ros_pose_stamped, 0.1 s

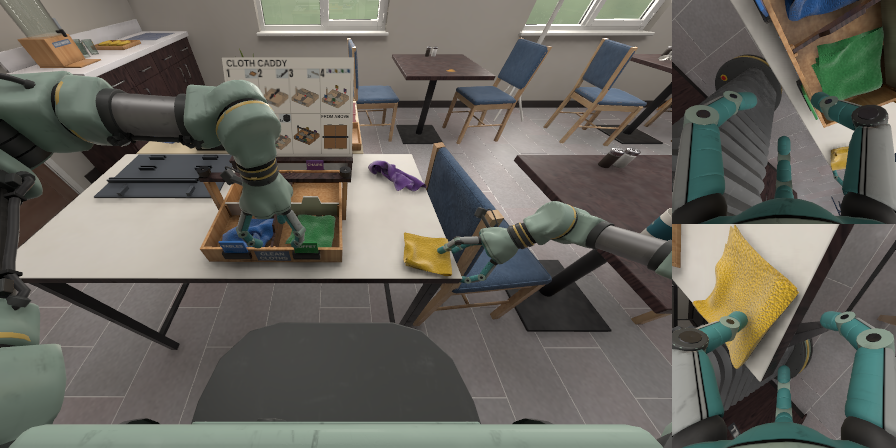R 457 -332 -9, 9 65 -75, -11 -74 -66, 91, tips 0 -54 146, 46 27 146, -47 27 147. L 408 121 164, 0 0 -100, 100 1 0, 70, tips 0 43 146, 37 -21 146, -37 -21 147. Base. Head 0 48. Camera 104 -2 535, 67 0 -75, 0 -100 0
right_pose: {position: {x: 0.4571, y: -0.3318, z: -0.0090}, orientation: {x: -0.934, y: 0.066, z: -0.025, w: 0.351}}
right_gripper: {position: 0.0912}
right_thumb: {thumb_x: 0.0000, thumb_y: -0.0536, thumb_z: 0.1464}
right_index: {index_x: 0.0462, index_y: 0.0269, index_z: 0.1463}
right_middle: {middle_x: -0.0466, middle_y: 0.0268, middle_z: 0.1468}
left_pose: {position: {x: 0.4083, y: 0.1208, z: 0.1637}, orientation: {x: -0.705, y: -0.709, z: 0.001, w: 0.001}}
left_gripper: {position: 0.0695}
left_thumb: {thumb_x: 0.0000, thumb_y: 0.0429, thumb_z: 0.1464}
left_index: {index_x: 0.0371, index_y: -0.0214, index_z: 0.1463}
left_middle: {middle_x: -0.0369, middle_y: -0.0212, middle_z: 0.1466}
base: {forward: 0.0000, left: 0.0000, turn_left: 0.000}
head: {pan: 0.000, tilt: 0.837}

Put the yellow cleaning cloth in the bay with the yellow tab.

right_pose: {position: {x: 0.4571, y: -0.3317, z: -0.0170}, orientation: {x: -0.934, y: 0.066, z: -0.025, w: 0.351}}
right_gripper: {position: 0.0918}
right_thumb: {thumb_x: 0.0000, thumb_y: -0.0538, thumb_z: 0.1464}
right_index: {index_x: 0.0461, index_y: 0.0264, index_z: 0.1463}
right_middle: {middle_x: -0.0469, middle_y: 0.0271, middle_z: 0.1468}
left_pose: {position: {x: 0.4083, y: 0.1209, z: 0.1639}, orientation: {x: -0.705, y: -0.709, z: 0.001, w: 0.001}}
left_gripper: {position: 0.0696}
left_thumb: {thumb_x: 0.0000, thumb_y: 0.0432, thumb_z: 0.1465}
left_index: {index_x: 0.0375, index_y: -0.0214, index_z: 0.1463}
left_middle: {middle_x: -0.0370, middle_y: -0.0212, middle_z: 0.1467}
base: {forward: 0.0000, left: -0.0001, turn_left: 0.000}
